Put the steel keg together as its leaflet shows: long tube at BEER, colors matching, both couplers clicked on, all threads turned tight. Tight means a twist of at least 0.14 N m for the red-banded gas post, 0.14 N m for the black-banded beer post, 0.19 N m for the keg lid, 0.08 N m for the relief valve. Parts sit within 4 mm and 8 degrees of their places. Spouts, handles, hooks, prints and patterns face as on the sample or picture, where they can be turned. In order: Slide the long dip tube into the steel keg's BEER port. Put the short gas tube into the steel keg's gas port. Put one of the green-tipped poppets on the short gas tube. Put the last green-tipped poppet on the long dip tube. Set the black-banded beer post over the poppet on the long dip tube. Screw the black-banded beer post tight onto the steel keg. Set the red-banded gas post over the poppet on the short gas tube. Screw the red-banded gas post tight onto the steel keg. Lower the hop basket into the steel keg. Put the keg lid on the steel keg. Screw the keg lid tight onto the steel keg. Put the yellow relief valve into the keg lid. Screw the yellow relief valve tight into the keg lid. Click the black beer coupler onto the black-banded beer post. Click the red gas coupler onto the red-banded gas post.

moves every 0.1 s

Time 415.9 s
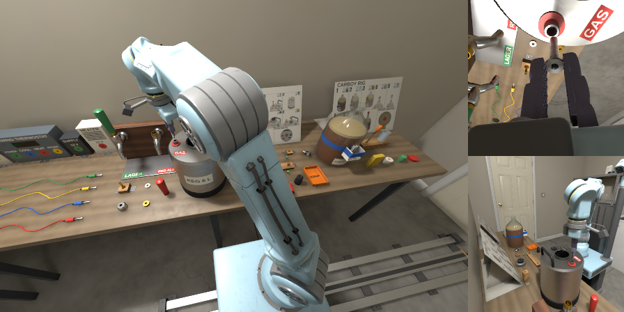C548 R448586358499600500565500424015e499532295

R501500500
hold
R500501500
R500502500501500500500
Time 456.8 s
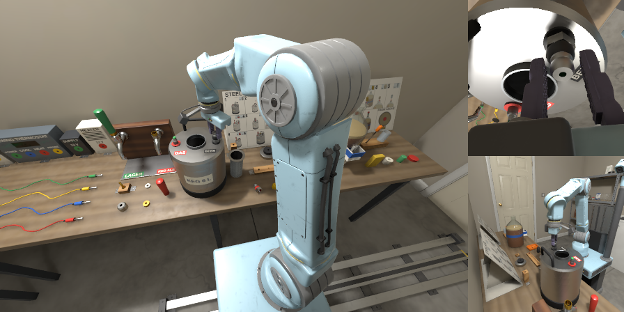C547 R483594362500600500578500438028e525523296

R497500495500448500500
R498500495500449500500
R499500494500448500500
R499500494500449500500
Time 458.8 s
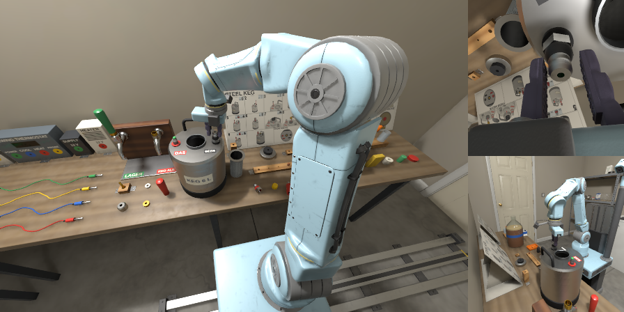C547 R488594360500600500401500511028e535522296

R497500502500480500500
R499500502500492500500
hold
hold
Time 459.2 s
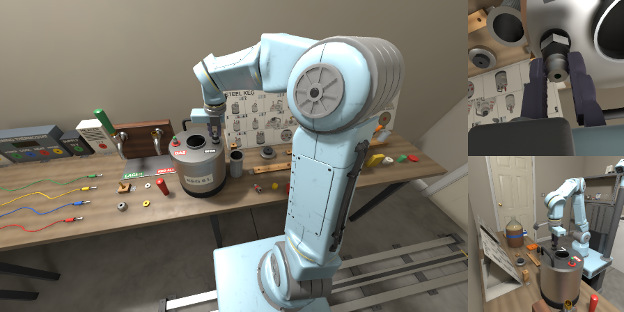C547 R488594360500600499400500498018e535522297

hold
hold
hold
R499500500500513500500
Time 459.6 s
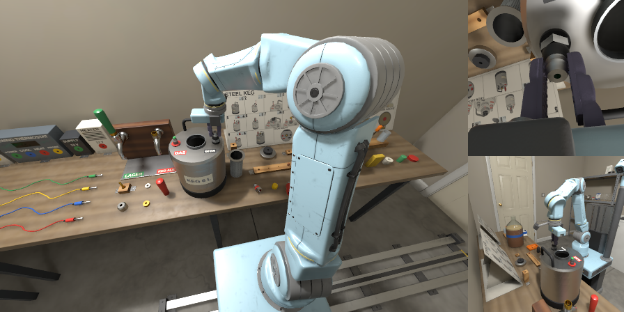C547 R488594360500600499400500501018e535523297

R499500499500528500500
R499500498501539500500
R498500498501547500500
R497500498500550500500
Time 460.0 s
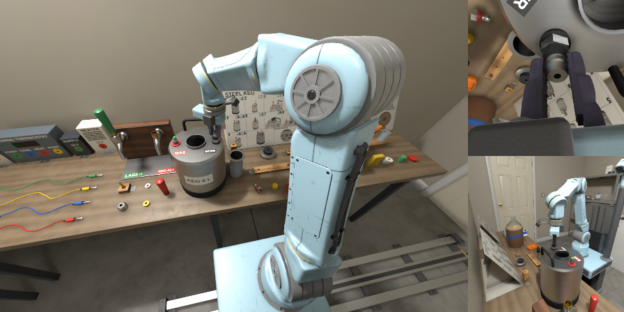C547 R487594359500600499418500557018e534522296

R497500498500550500500
R497500499501550500500
R497500499501549500500
R497500500500549500500
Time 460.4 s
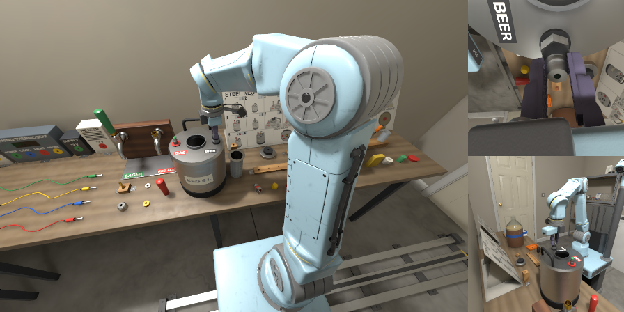C547 R486594358500600500479500598018e532522294

R496500501501549500500
R497500501501550500500
R497500502500550500500
R497500502500549500500
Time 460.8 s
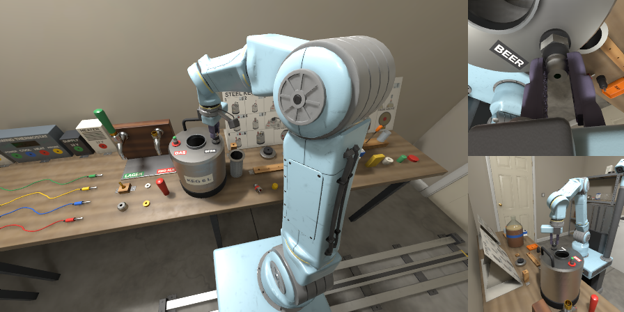C547 R484595359500600500551500586018e530522294

R498500502501549500500
R498500503501549500500
R499500503500550500500
R499500503500550500500
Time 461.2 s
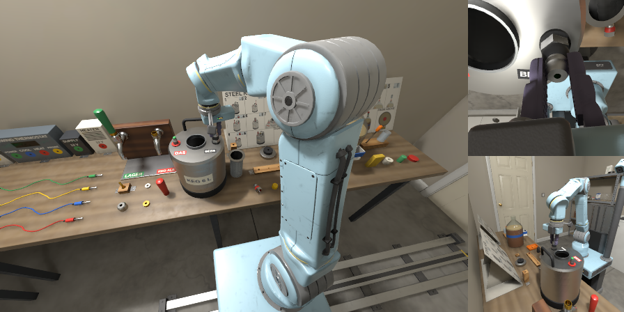C548 R483595360500600500596500528018e528522294

R500500503500551500500
R501500503500552500500
R501500503500551500500
R502500503500551500500
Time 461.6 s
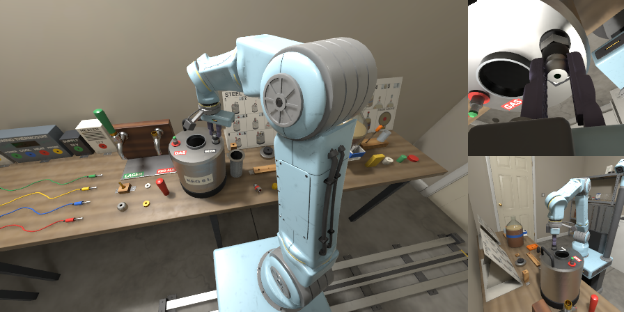C548 R484595362500600500588500453018e526523295

R502500502500552500500
R503500502500552500500
R503500501500552500500
R503500501500551500500
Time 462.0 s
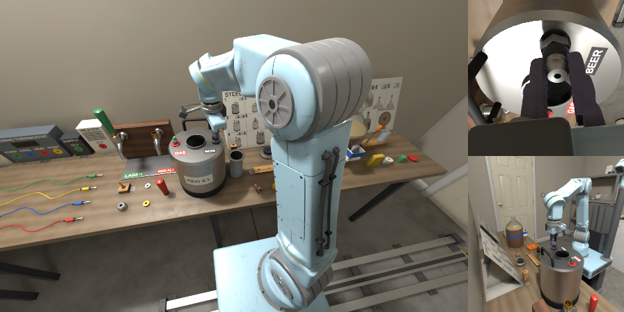C548 R485595363500600500529500404018e525523294

R503500500500551500500
R503500499500551500500
R503500499501551500500
R502500498501551500500
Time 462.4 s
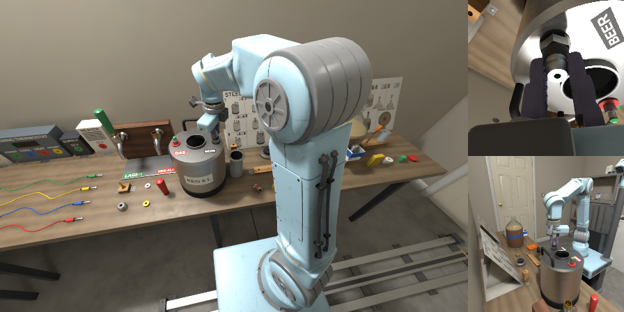C547 R487595362500600499454500411018e523523293

R502500498500551500500
R501500497501551500500
R501500498501544500500
R500500498500534500511
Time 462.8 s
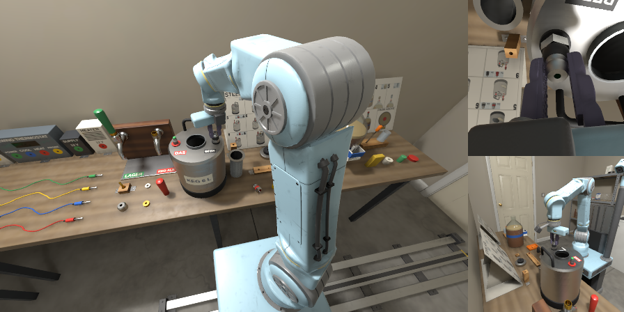C547 R488595361500600499408500461018e523522291

R500500499500520500500
hold
R499500500501501500500
hold
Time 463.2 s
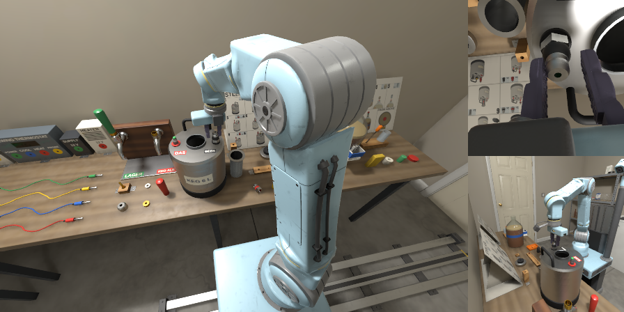C547 R488595361500600500404500473029e523522290

hold
R500500501500486500500
R501500503500472500500
R500500505499461500500
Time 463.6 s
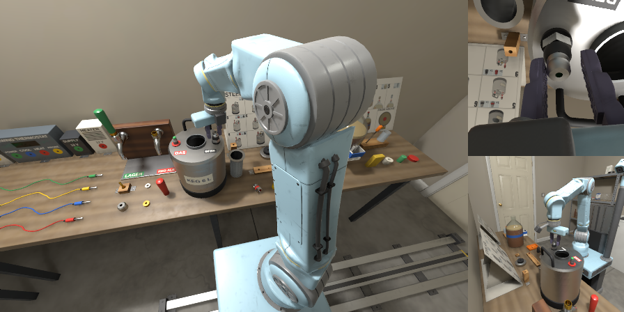C547 R488595362500600500415500448029e523522291

R499500505499454500500
R497500505500451500500
R495500504500449500500
R494501502500449500500
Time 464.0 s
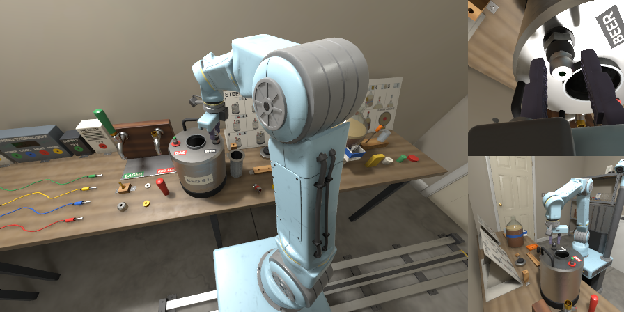C548 R486595364500600500473500404029e523523294

R494500501500449500500
R495499500500448500500
R494500499500448500500
R495500498500448500500
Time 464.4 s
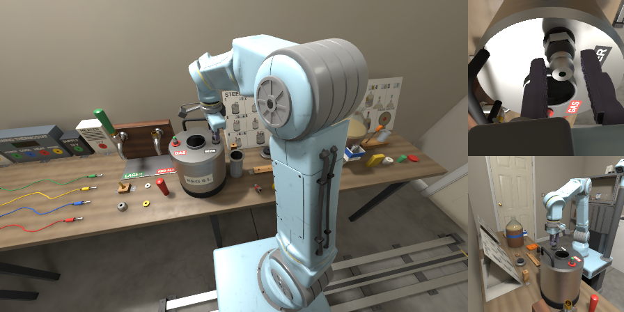C547 R484595363500600500549500413029e524523295

R495500497500449499500
R496500496500449499500
R497500495500449500500
R498500495500449500500
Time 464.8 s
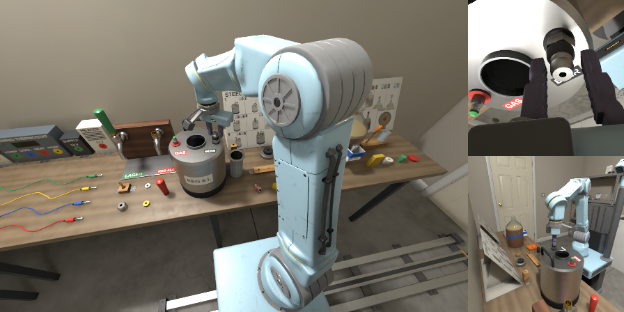C547 R483595362500600500596500472029e526523295

R499500494500449500500
R500500494500448500500
R501500494500449500500
R502500495500451499500
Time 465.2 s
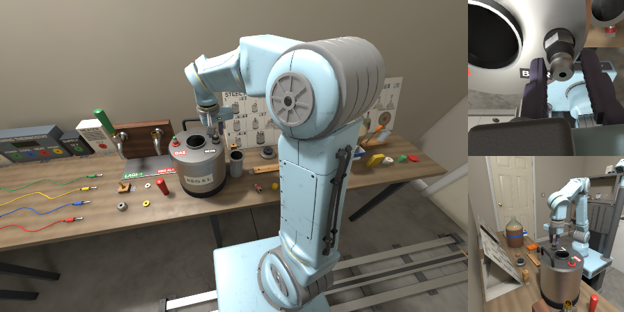C547 R483595359500600501588500547029e528522294

R503500495500450499500
R504500496500451500500
R505500497500451500500
R505500498500451500500
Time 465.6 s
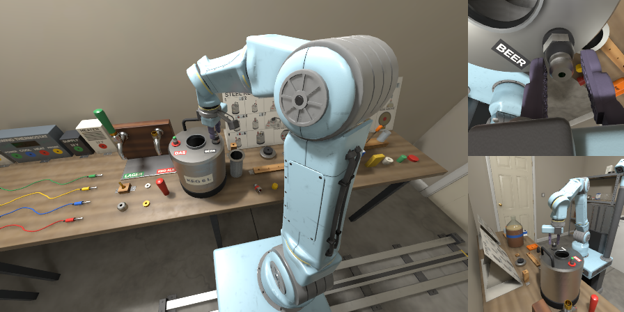C547 R484595357500600501533500594029e530522293

R505500498500450500500
R505500499500451500500
R506500501500451500500
R506500502500451500500
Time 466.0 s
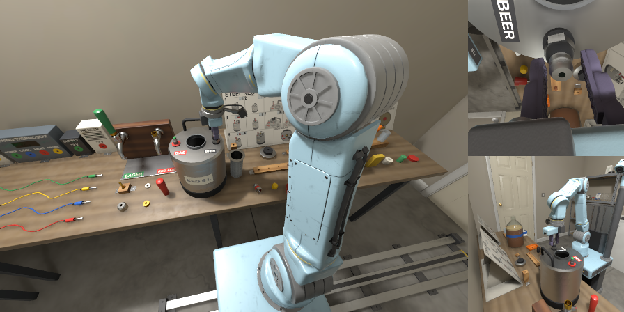C548 R487595357499600500460499591029e533521293

R505500503500451500500
R504500503500452499500
R503500504500451499500
R502500505499451500500
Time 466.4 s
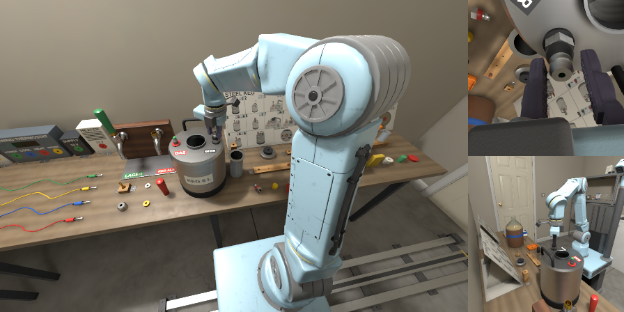C547 R488595359500600500409500541029e534522295

R500500505499457500500
R498500504500466500471
R498500502500479500500
R499500501
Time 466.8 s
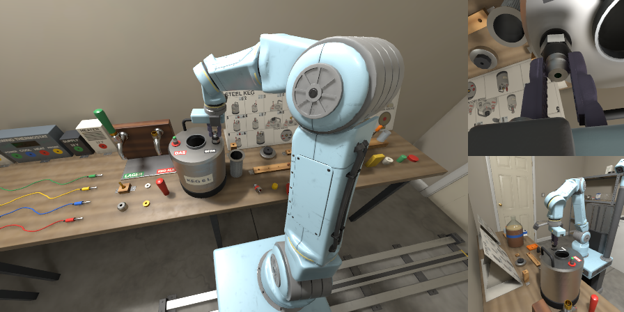C547 R488595360500600500400500498019e535522297

hold
R499500500500500500500
hold
hold
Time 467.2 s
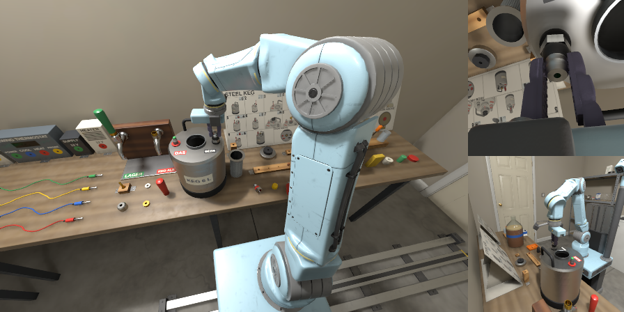C547 R488595360500600500400500498018e535522297

hold
R499500499500513500500
R499500498500528500500
R499500498500539500500
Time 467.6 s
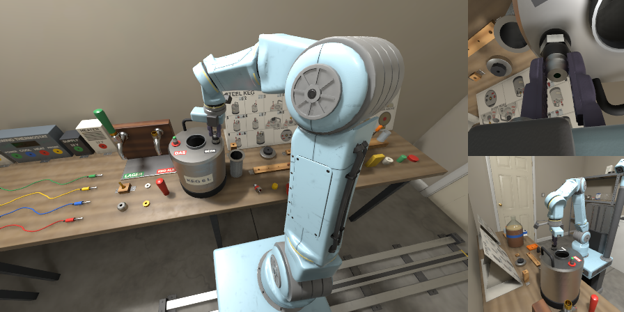C547 R488595360500600499403500525018e534522297

R498500497500545500500
R497500497501549500500
R497500498501550500500
R496500498500550500500
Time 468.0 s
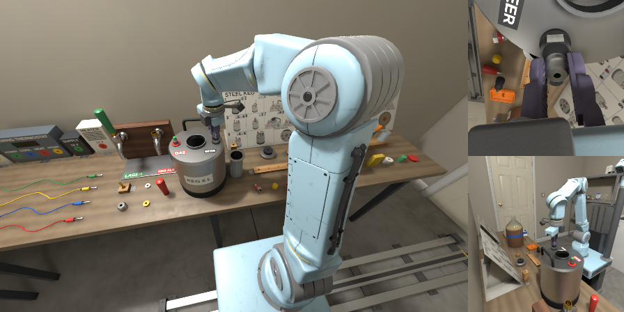C547 R487595358500600499446500584018e533522295

R496500499501549500500
R496500500501548500500
R496500500501549500500
R496500501501549500500
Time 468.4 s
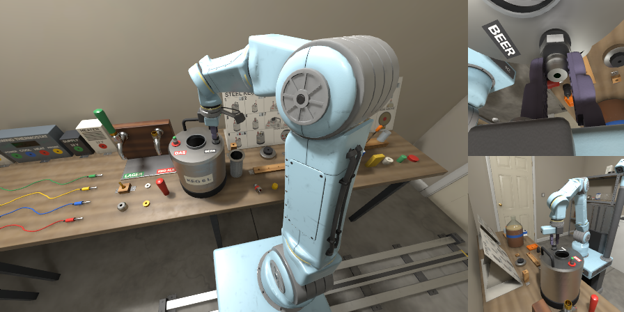C548 R485595358500600500516500599018e531522294

R496500502501549500500
R497500502501550500500
R497500503501550500500
R498500503501549500500
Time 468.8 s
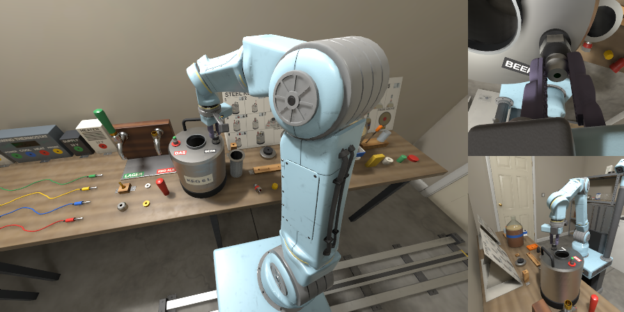C547 R484595359500600500579500561018e529522294

R498500503501549500500
R499500504500550500500
R500500504500551500500
R500500504500551500500
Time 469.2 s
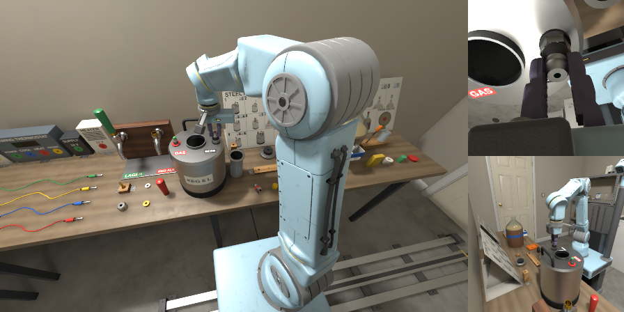C547 R483595361500600500599500490018e527523295

R501500504500552500500
R502500503500552500500
R502500503500551500500
R503500502500551500500
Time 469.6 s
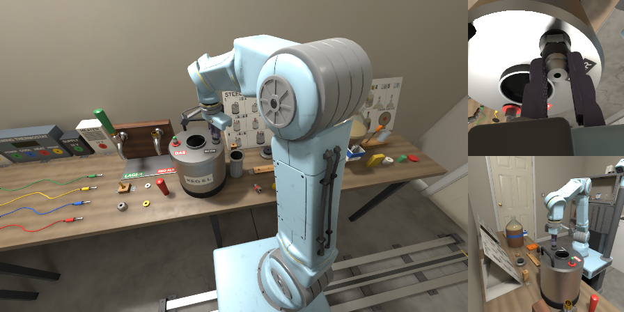C547 R484595362500600500564500423018e525523295

R503500502500552500500
R503500501500551500500
R503500500501551500500
R503500499500551500500
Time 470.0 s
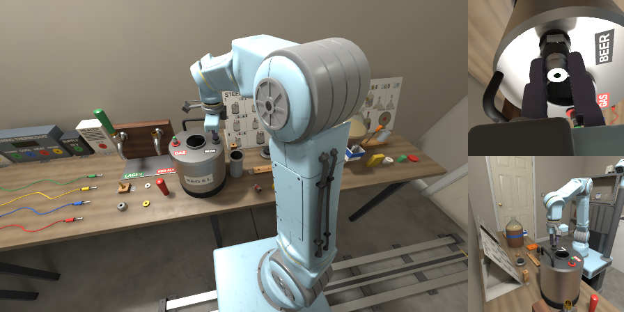C547 R486595363500600500491500400018e524523294

R503500499500552500500
R503500498501552500500
R502500498500551500500
R502500497500551500500
